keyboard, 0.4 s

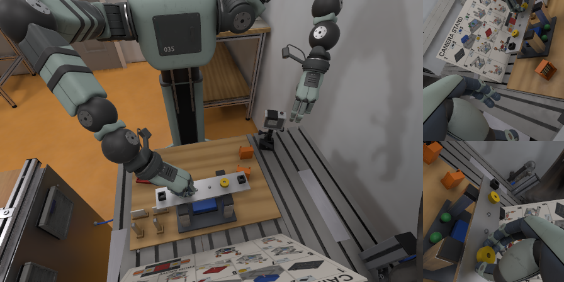R -84 499 268, -1 100 1, 98 1 -19, 18, tips 12 24 104, 20 54 105, 5 55 105, -8 34 49. L 242 410 469, 1 100 0, 33 0 94, 44, tips 13 -11 104, 20 -68 105, 5 -68 105, -8 -34 55. Base. Camera 635, 0 75 66, 100 0 0

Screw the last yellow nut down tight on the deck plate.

R> w1 e51 j1 x17 thumb 2 19 -7 index -1 -9 -2 middle -1 -9 -4
